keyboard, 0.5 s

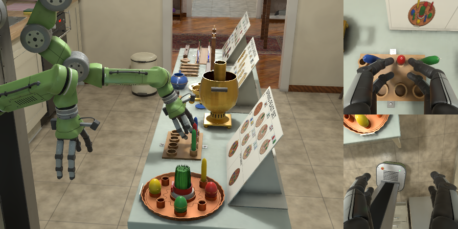R -280 668 1187, 6 100 4, -18 5 -98, 126, tips 18 -74 147, 18 74 147, -18 74 147, -18 -74 147. L 73 791 1638, 48 88 -5, -10 0 -99, 30, tips 18 23 147, 18 -23 146, -18 -23 146, -18 23 146. Base. Camera 869, 0 40 92, 100 0 0

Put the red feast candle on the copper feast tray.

L> d1 r1 s1 x11 thumb 0 -9 -1 index 0 7 0 middle 0 6 0 ring 0 -7 0
